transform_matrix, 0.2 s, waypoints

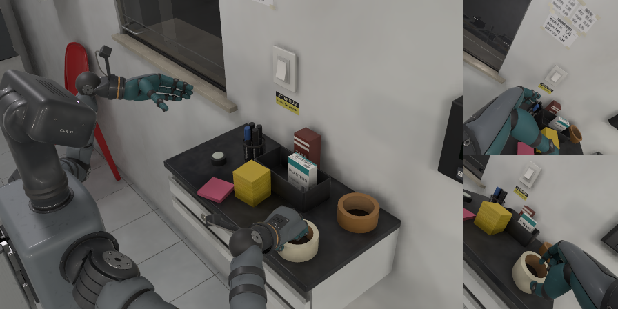R 471 -176 67, 37 16 -91, 88 24 40, 23, tips 15 20 124, 15 74 125, 6 43 74, -10 40 66, -22 39 60. L 455 224 269, 41 -85 -33, -89 -45 5, 96, tips 15 12 123, 21 -106 124, 4 -106 125, -13 -107 122, -28 -104 102. Camera -57 -775 862, 45 68 -58, 80 -59 -7
right matrix: -0.278 0.884 0.375 0.471 0.959 0.236 0.156 -0.176 0.049 0.403 -0.914 0.067; gripper: 0.023; thumb: 0.015 0.020 0.124; index: 0.015 0.074 0.125; middle: 0.006 0.043 0.074; ring: -0.010 0.040 0.066; little: -0.022 0.039 0.060
left matrix: 0.193 -0.891 0.410 0.455 -0.276 -0.451 -0.849 0.224 0.942 0.050 -0.333 0.269; gripper: 0.096; thumb: 0.015 0.012 0.123; index: 0.021 -0.106 0.124; middle: 0.004 -0.106 0.125; ring: -0.013 -0.107 0.122; little: -0.028 -0.104 0.102

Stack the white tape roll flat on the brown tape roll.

right matrix: -0.278 0.884 0.375 0.471 0.959 0.236 0.156 -0.176 0.050 0.403 -0.914 0.045; gripper: 0.018; thumb: 0.015 0.024 0.124; index: 0.015 0.069 0.125; middle: 0.006 0.043 0.075; ring: -0.010 0.041 0.066; little: -0.021 0.038 0.060
left matrix: 0.192 -0.891 0.411 0.455 -0.276 -0.451 -0.849 0.224 0.942 0.049 -0.333 0.269
